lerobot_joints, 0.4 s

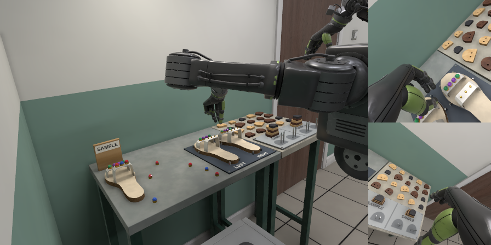R joints 122 68 -79 121 -89 96 -127, 394 -271 350, 0 0 -100, 100 0 0, 96, tips 15 -12 123, 21 106 124, 4 106 125, -13 107 122, -28 104 102. L joints 101 44 -108 105 64 -55 65, 540 146 117, -2 -6 -100, -99 15 1, 16, tips 15 -32 124, 24 -63 126, 7 -63 125, -10 -40 66, -21 -39 59. Torso joints 379. Camera -267 688 424, 86 -40 -30, -44 -90 -7
{"right_j1.pos": 121.9, "right_j2.pos": 68.3, "right_j3.pos": -79.4, "right_j4.pos": 121.3, "right_j5.pos": -88.6, "right_j6.pos": 95.8, "right_j7.pos": -127.0, "right_grip.pos": 100, "right_thumb_x.pos": 14.9, "right_thumb_y.pos": -12.0, "right_thumb_z.pos": 123.1, "right_index_x.pos": 21.1, "right_index_y.pos": 105.6, "right_index_z.pos": 124.2, "right_middle_x.pos": 3.9, "right_middle_y.pos": 106.3, "right_middle_z.pos": 125.3, "right_ring_x.pos": -12.5, "right_ring_y.pos": 106.7, "right_ring_z.pos": 121.6, "right_little_x.pos": -28.2, "right_little_y.pos": 104.4, "right_little_z.pos": 102.2, "left_j1.pos": 100.7, "left_j2.pos": 44.2, "left_j3.pos": -107.5, "left_j4.pos": 105.2, "left_j5.pos": 63.7, "left_j6.pos": -55.2, "left_j7.pos": 64.7, "left_grip.pos": 17, "left_thumb_x.pos": 15.4, "left_thumb_y.pos": -31.5, "left_thumb_z.pos": 124.3, "left_index_x.pos": 24.3, "left_index_y.pos": -62.8, "left_index_z.pos": 125.6, "left_middle_x.pos": 6.6, "left_middle_y.pos": -62.5, "left_middle_z.pos": 124.8, "left_ring_x.pos": -9.6, "left_ring_y.pos": -40.2, "left_ring_z.pos": 65.9, "left_little_x.pos": -20.8, "left_little_y.pos": -39.2, "left_little_z.pos": 59.4, "t1.pos": 379.4}

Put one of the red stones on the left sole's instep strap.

{"right_j1.pos": 121.7, "right_j2.pos": 68.5, "right_j3.pos": -79.6, "right_j4.pos": 121.6, "right_j5.pos": -88.9, "right_j6.pos": 95.5, "right_j7.pos": -126.9, "right_grip.pos": 100, "right_thumb_x.pos": 14.9, "right_thumb_y.pos": -12.0, "right_thumb_z.pos": 123.1, "right_index_x.pos": 21.1, "right_index_y.pos": 105.6, "right_index_z.pos": 124.3, "right_middle_x.pos": 3.9, "right_middle_y.pos": 106.3, "right_middle_z.pos": 125.3, "right_ring_x.pos": -12.6, "right_ring_y.pos": 106.7, "right_ring_z.pos": 121.6, "right_little_x.pos": -28.2, "right_little_y.pos": 104.3, "right_little_z.pos": 102.2, "left_j1.pos": 101.0, "left_j2.pos": 60.6, "left_j3.pos": -110.7, "left_j4.pos": 116.0, "left_j5.pos": 57.4, "left_j6.pos": -56.7, "left_j7.pos": 67.5, "left_grip.pos": 17, "left_thumb_x.pos": 15.1, "left_thumb_y.pos": -31.2, "left_thumb_z.pos": 124.8, "left_index_x.pos": 24.3, "left_index_y.pos": -62.8, "left_index_z.pos": 125.6, "left_middle_x.pos": 6.6, "left_middle_y.pos": -63.3, "left_middle_z.pos": 125.0, "left_ring_x.pos": -9.7, "left_ring_y.pos": -40.2, "left_ring_z.pos": 65.9, "left_little_x.pos": -20.6, "left_little_y.pos": -39.2, "left_little_z.pos": 59.5, "t1.pos": 381.7}
